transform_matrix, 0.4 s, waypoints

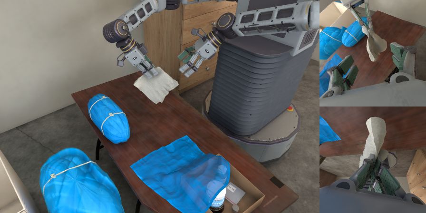R 646 -167 204, -49 27 -83, -55 -83 5, 3. L 546 -77 242, 53 -44 -72, -64 -77 0, 95. Camera 1156 531 724, -48 -61 -63, -78 62 0
right matrix: 0.677 -0.550 -0.489 0.646 -0.483 -0.833 0.268 -0.167 -0.555 0.055 -0.830 0.204; gripper: 0.003
left matrix: 0.556 -0.637 0.534 0.546 -0.459 -0.771 -0.442 -0.077 0.693 0.001 -0.721 0.242; gripper: 0.095

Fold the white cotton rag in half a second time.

right matrix: 0.633 -0.615 -0.469 0.647 -0.518 -0.788 0.333 -0.163 -0.575 0.032 -0.818 0.205; gripper: 0.000
left matrix: 0.541 -0.648 0.537 0.544 -0.460 -0.762 -0.456 -0.083 0.704 -0.001 -0.710 0.241
